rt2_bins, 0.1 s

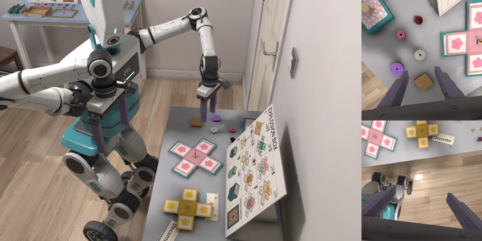R 289 -332 318, 0 0 -100, 0 -100 0, 128. L 447 146 85, 0 -1 -100, -19 -98 1, 66. Base. Camera 792 -973 1046, -30 70 -65, 92 39 -1

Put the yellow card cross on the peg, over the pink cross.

0 128 128 128 128 128 128 0 132 146 129 129 128 129 124 128 128 128
